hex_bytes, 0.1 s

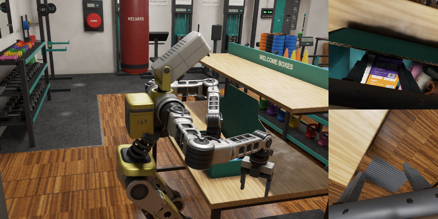R 357 670 1013, 0 100 0, 86 0 -52, 80. L 249 709 1309, 9 100 2, -23 0 97, 59. Base. Camera 750, 1 33 94, 100 -2 0

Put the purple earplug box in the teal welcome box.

80080080080080080044B8007FE8068008008007FD800800800
